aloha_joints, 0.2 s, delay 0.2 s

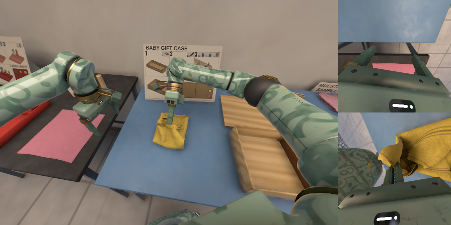R joints 85 31 -80 78 160 -122 32, 461 -121 105, -58 34 -74, 64 -38 -67, 4. L joints 92 29 -78 97 -139 122 76, 513 114 133, 0 0 -100, -78 63 -1, 101. Torso joints 263. Base. Head -18 48. Camera 173 -24 495, 64 -21 -74, -31 -95 0
[1.606, 0.498, -1.362, 1.686, -2.423, 2.122, 1.325, 0.92, 1.487, 0.542, -1.389, 1.366, 2.788, -2.134, 0.558, 0.04, 0.263, 0.000, 0.000, 0.000, -0.313, 0.837]

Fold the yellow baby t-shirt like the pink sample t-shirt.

[1.606, 0.497, -1.362, 1.686, -2.423, 2.122, 1.325, 0.92, 1.495, 0.588, -1.384, 1.729, 2.604, -1.939, 0.737, 0.00, 0.263, 0.000, 0.000, 0.000, -0.313, 0.837]
